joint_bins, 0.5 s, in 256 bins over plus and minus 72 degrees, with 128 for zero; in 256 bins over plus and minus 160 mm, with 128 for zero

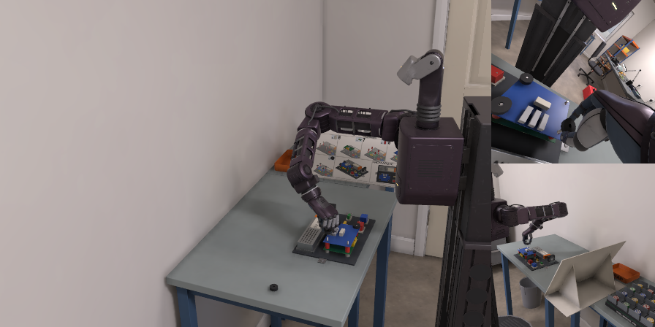R joints 93 23 -114 107 127 -57 -84, 325 19 88, 0 1 -100, -86 51 0, 10, tips 13 23 104, 13 54 105, 6 38 53, -8 36 47, -18 35 43. Torso joints 652. Base. Camera 288 1503 992, 17 -90 -41, -98 -17 -5

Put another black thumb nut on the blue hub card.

126 128 127 127 126 129 127 0 128 128 128 128 128 128 128 128 128 128 128 128 128 128 128 128 128 128 128
